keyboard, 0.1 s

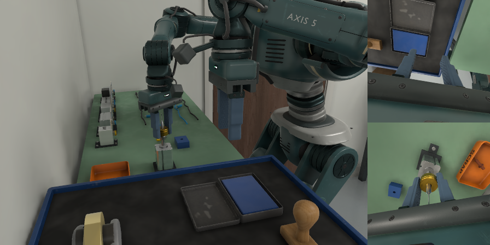R -67 310 718, -1 100 0, -70 0 -71, 31. L 74 199 473, 0 100 -6, -17 6 98, 48. Base. Camera 424, -1 37 93, 100 3 0

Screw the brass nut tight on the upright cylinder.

R> e7 x30
